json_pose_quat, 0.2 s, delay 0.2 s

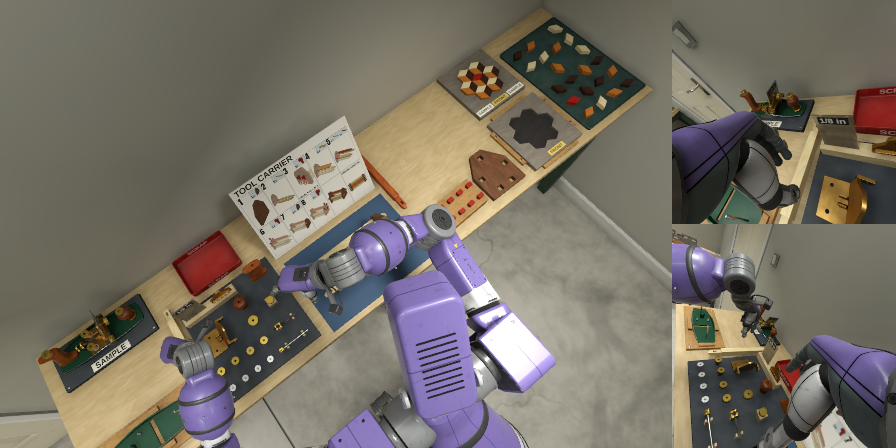R 464 122 302, 1 21 -98, 73 67 15, 61, tips 15 -5 124, 15 99 125, 6 44 74, -10 40 66. L 563 429 173, 5 -7 -100, -72 -69 1, 33, tips 15 -23 124, 24 -71 125, 7 -71 125, -10 -40 66. Base. Camera 178 109 1349, 33 -16 -93, -61 -79 -8
{"right": {"position": [0.464, 0.122, 0.302], "rotation": [0.040, -0.393, -0.913, -0.099], "gripper": 0.061, "thumb": [0.015, -0.005, 0.124], "index": [0.015, 0.099, 0.125], "middle": [0.006, 0.044, 0.074], "ring": [-0.010, 0.040, 0.066]}, "left": {"position": [0.563, 0.429, 0.173], "rotation": [0.021, 0.919, -0.392, 0.034], "gripper": 0.033, "thumb": [0.015, -0.023, 0.124], "index": [0.024, -0.071, 0.125], "middle": [0.007, -0.071, 0.125], "ring": [-0.010, -0.040, 0.066]}, "base": [0.000, 0.000, 0.000]}

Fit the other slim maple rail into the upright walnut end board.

{"right": {"index": [0.015, 0.098, 0.125]}, "left": {"position": [0.592, 0.465, 0.178], "rotation": [0.012, 0.972, -0.233, 0.034]}}
